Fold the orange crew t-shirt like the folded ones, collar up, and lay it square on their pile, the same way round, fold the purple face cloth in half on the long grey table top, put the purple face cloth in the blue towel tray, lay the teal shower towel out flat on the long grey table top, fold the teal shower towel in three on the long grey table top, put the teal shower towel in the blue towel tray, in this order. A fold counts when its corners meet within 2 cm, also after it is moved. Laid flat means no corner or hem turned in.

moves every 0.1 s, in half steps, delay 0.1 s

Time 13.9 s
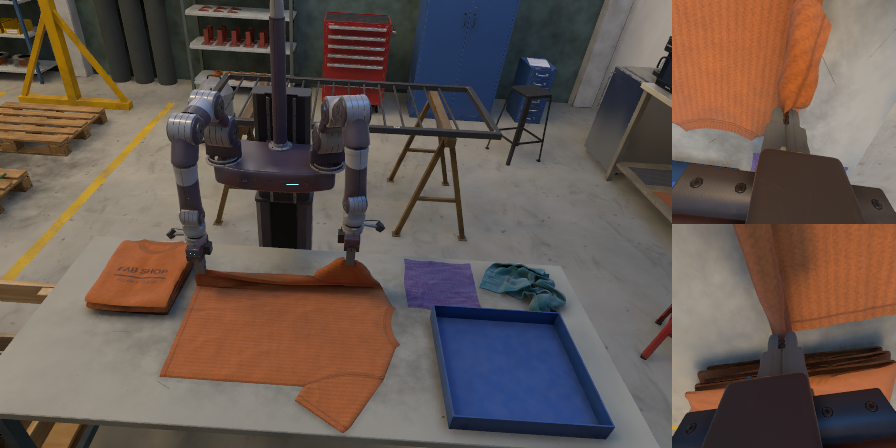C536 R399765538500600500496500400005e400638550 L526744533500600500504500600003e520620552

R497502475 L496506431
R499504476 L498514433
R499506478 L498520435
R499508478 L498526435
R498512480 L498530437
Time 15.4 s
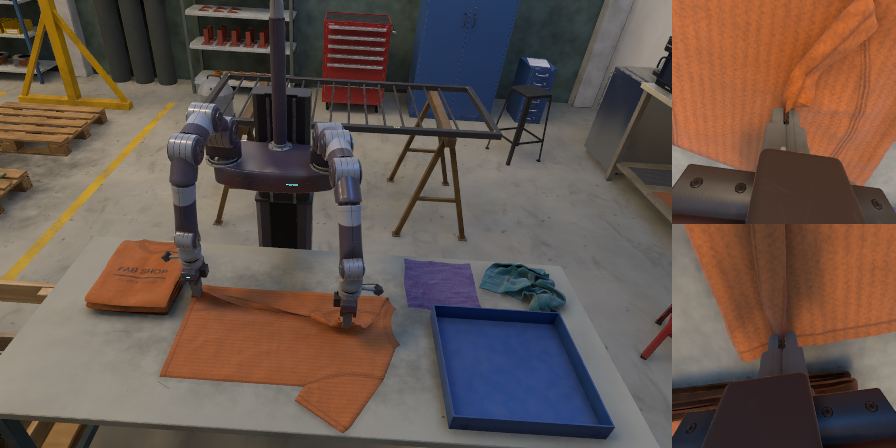C536 R398776522500600500496500400005e401651544 L524770489500600500504500600003e516659533

R500500502 L500500502
hold
hold
hold
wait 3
R500502502 L500510502
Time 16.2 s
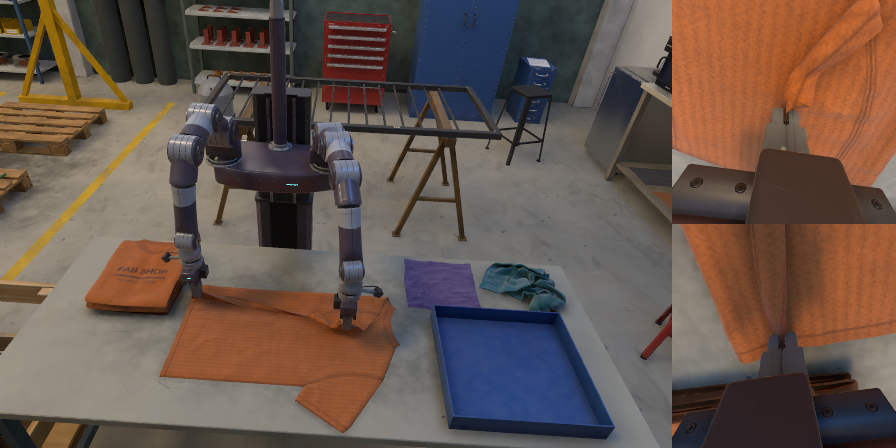C536 R398776522500600500496500400005e401652543 L524771488500600500504500600003e516661533

R500506504 L500522502
R500508504 L500526502
R500508504500500500515 L500522502500500500516
R500506504 L500514500
R500502500500500500529 L500508500500500500529
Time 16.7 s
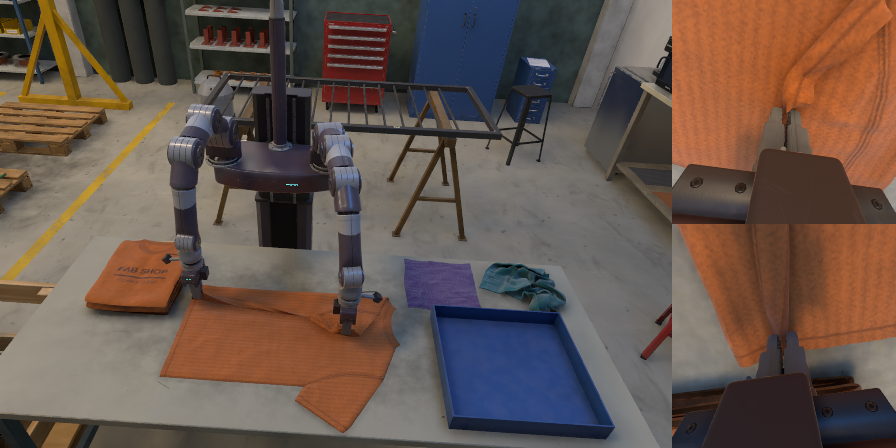C536 R398778523500600500496500400020e401653543 L524778488500600500504500600019e516667533

R501500494 L499502494
R499498488498500500508 L497498488498500500508
R499496478 L499496478496500500500
R498496468 L498496468492500499500
R499494462 L499494462486500500500
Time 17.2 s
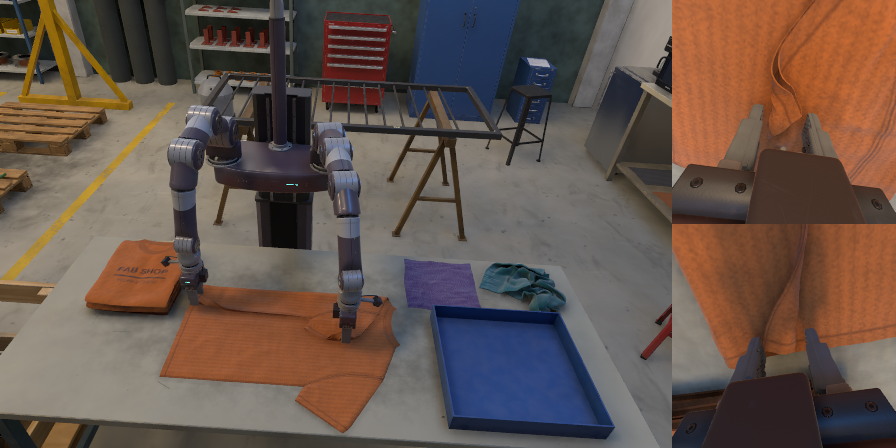C536 R398778517500600500496500400044e401655542 L524778483500600497504503600044e516670532

R499492458 L499490458482500502500
R499488456 L499484458480500502500
R497480457 L499476462478500501500
R498466464 L497462471476500501500
R498452466500500500500 L498448484476500501500
